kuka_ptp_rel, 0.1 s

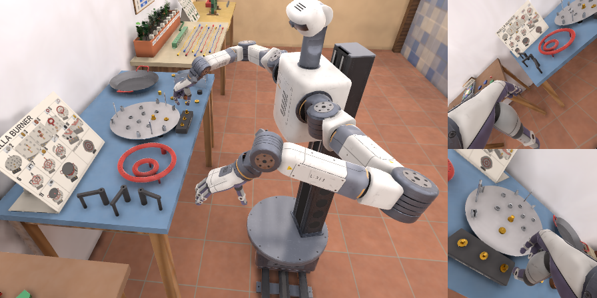R joints 52 77 -55 118 51 -70 58, 517 -377 86, 0 0 -100, 97 -24 0, 19, tips 15 23 125, 15 71 125, 6 44 74, -10 40 66, -21 39 60. L joints 76 100 -60 121 99 -66 3, 420 410 222, 0 0 -100, -94 34 0, 96, tips 15 12 123, 21 -106 124, 4 -106 125, -13 -107 122, -28 -104 102. Torso joints 622. Base. Camera 489 931 819, -11 -77 -63, -99 14 -1

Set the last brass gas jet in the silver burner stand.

R: PTP_REL {A1 -1.00, A2 2.94, A3 -0.15, A4 0.30, A5 2.71, A6 4.32, A7 -4.60}
R: GRIP(19.6)
